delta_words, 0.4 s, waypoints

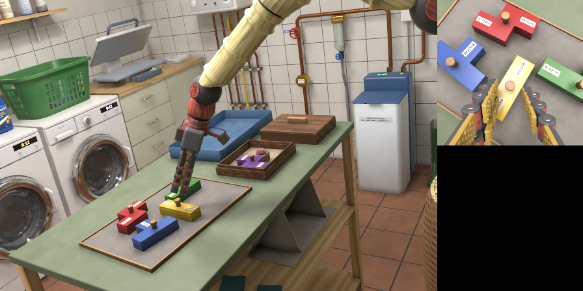R -197 521 1136, -42 91 4, 7 -1 100, 34. Camera 629, -6 35 93, 98 17 0

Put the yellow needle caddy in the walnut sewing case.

R left 17 down 42 away 1 tipaway 0
